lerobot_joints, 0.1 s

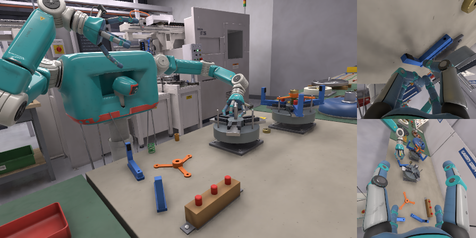R joints 65 41 -8 133 82 -87 127, 368 -79 399, 40 79 -46, 85 -51 -15, 126, tips 0 -73 123, 72 0 123, 0 72 123, -72 0 123. L joints 25 80 -38 94 -55 55 16, 442 381 49, 22 -67 -71, 95 32 0, 39, tips 0 26 123, -10 0 100, 0 -26 123, -26 0 123. Torso joints 454. Base. Camera 979 -412 330, -73 62 -27, 66 74 -9
{"right_j1.pos": 64.8, "right_j2.pos": 40.5, "right_j3.pos": -8.1, "right_j4.pos": 133.1, "right_j5.pos": 82.2, "right_j6.pos": -86.9, "right_j7.pos": 127.1, "right_grip.pos": 100, "right_thumb_x.pos": 0.0, "right_thumb_y.pos": -72.5, "right_thumb_z.pos": 123.2, "right_index_x.pos": 72.4, "right_index_y.pos": 0.0, "right_index_z.pos": 123.3, "right_middle_x.pos": 0.0, "right_middle_y.pos": 72.4, "right_middle_z.pos": 123.3, "right_ring_x.pos": -72.4, "right_ring_y.pos": 0.0, "right_ring_z.pos": 123.3, "left_j1.pos": 25.0, "left_j2.pos": 80.3, "left_j3.pos": -37.6, "left_j4.pos": 94.3, "left_j5.pos": -54.5, "left_j6.pos": 55.1, "left_j7.pos": 16.4, "left_grip.pos": 31, "left_thumb_x.pos": 0.0, "left_thumb_y.pos": 26.0, "left_thumb_z.pos": 122.8, "left_index_x.pos": -10.2, "left_index_y.pos": 0.0, "left_index_z.pos": 99.9, "left_middle_x.pos": 0.0, "left_middle_y.pos": -26.1, "left_middle_z.pos": 123.1, "left_ring_x.pos": -25.9, "left_ring_y.pos": 0.0, "left_ring_z.pos": 123.2, "t1.pos": 453.7, "forward.pos": 0.0, "left.pos": 0.0, "turn_left.pos": 0.0}

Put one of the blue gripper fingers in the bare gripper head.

{"right_j1.pos": 64.8, "right_j2.pos": 40.5, "right_j3.pos": -8.1, "right_j4.pos": 133.1, "right_j5.pos": 82.2, "right_j6.pos": -86.9, "right_j7.pos": 127.1, "right_grip.pos": 100, "right_thumb_x.pos": 0.0, "right_thumb_y.pos": -72.5, "right_thumb_z.pos": 123.2, "right_index_x.pos": 72.3, "right_index_y.pos": 0.0, "right_index_z.pos": 123.3, "right_middle_x.pos": 0.0, "right_middle_y.pos": 72.3, "right_middle_z.pos": 123.3, "right_ring_x.pos": -72.3, "right_ring_y.pos": 0.0, "right_ring_z.pos": 123.3, "left_j1.pos": 24.5, "left_j2.pos": 79.7, "left_j3.pos": -37.9, "left_j4.pos": 93.9, "left_j5.pos": -54.9, "left_j6.pos": 54.6, "left_j7.pos": 15.7, "left_grip.pos": 31, "left_thumb_x.pos": 0.0, "left_thumb_y.pos": 26.2, "left_thumb_z.pos": 122.8, "left_index_x.pos": -18.2, "left_index_y.pos": 0.0, "left_index_z.pos": 86.9, "left_middle_x.pos": 0.0, "left_middle_y.pos": -25.9, "left_middle_z.pos": 123.4, "left_ring_x.pos": -25.9, "left_ring_y.pos": 0.0, "left_ring_z.pos": 123.2, "t1.pos": 453.7, "forward.pos": 0.0, "left.pos": 0.0, "turn_left.pos": 0.0}
